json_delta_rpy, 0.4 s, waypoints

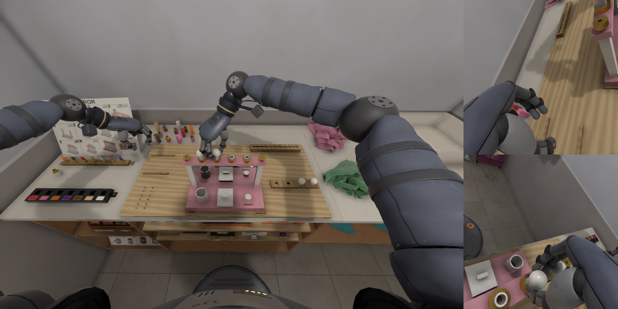R 492 52 1067, 0 0 -100, -62 79 0, 22, tips 15 29 124, 24 65 125, 7 66 125, -10 41 58, -21 41 53. L 564 356 1034, 1 0 -100, -64 77 0, 35, tips 16 -22 124, 23 -72 125, 6 -72 125, -10 -40 66, -21 -39 59. Base. Head 0 48. Camera 129 0 1457, 67 0 -74, 0 -100 0

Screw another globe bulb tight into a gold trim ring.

{"right": {"position": {"x": 0.5, "y": 1.3, "z": 0.8}, "rotation": {"roll": 0.3, "pitch": -0.3, "yaw": -43.6}, "grip": 0.07, "thumb": {"thumb_x": 0.6, "thumb_y": 14.2, "thumb_z": -4.1}, "index": {"index_x": -1.3, "index_y": -7.5, "index_z": -2.0}, "middle": {"middle_x": -0.5, "middle_y": -7.4, "middle_z": -2.3}, "ring": {"ring_x": 0.0, "ring_y": 1.0, "ring_z": -2.0}, "little": {"little_x": 0.0, "little_y": 1.0, "little_z": -2.0}}, "left": {"position": {"x": -0.2, "y": 0.6, "z": 0.2}, "thumb": {"thumb_x": -0.2, "thumb_y": -0.5, "thumb_z": 0.0}, "index": {"index_x": 0.0, "index_y": -0.1, "index_z": 0.0}, "middle": {"middle_x": 0.0, "middle_y": 0.6, "middle_z": 0.1}, "ring": {"ring_x": 0.0, "ring_y": 0.1, "ring_z": -0.6}, "little": {"little_x": -0.2, "little_y": -0.4, "little_z": -0.4}}}
